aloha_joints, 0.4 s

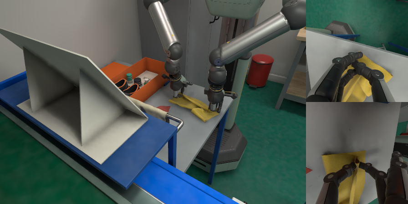R joints 83 10 -126 76 -61 23 -23, 441 -90 28, -39 0 -92, -92 0 39, 1, tips 0 -10 143, 23 89 140, 0 8 145, -23 86 142. L joints 83 19 -122 85 -59 8 -14, 461 119 27, -21 -1 -98, 97 15 -21, 0, tips 0 -4 141, 23 5 144, 0 -17 152, -23 3 145. Torso joints 887. Base. Camera 1274 372 711, -62 -49 -61, -59 80 -5
[1.456, 0.324, -2.137, 1.485, -1.035, 0.137, -0.246, 0.00, 0.000, -0.004, 0.141, 0.023, 0.005, 0.144, 0.000, -0.017, 0.152, -0.023, 0.003, 0.145, 1.453, 0.172, -2.203, 1.320, -1.064, 0.402, -0.404, 0.00, 0.000, -0.010, 0.143, 0.023, 0.089, 0.140, 0.000, 0.008, 0.145, -0.023, 0.086, 0.142, 0.887, 0.000, 0.000, 0.000]

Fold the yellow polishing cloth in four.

[1.456, 0.340, -2.139, 1.523, -1.010, 0.069, -0.230, 0.00, 0.000, -0.009, 0.139, 0.023, 0.005, 0.144, 0.000, 0.005, 0.144, -0.023, 0.005, 0.144, 1.466, 0.216, -2.190, 1.423, -1.022, 0.255, -0.344, 0.00, 0.000, -0.004, 0.141, 0.023, 0.088, 0.140, 0.000, 0.000, 0.141, -0.023, 0.089, 0.140, 0.887, 0.000, 0.000, 0.000]
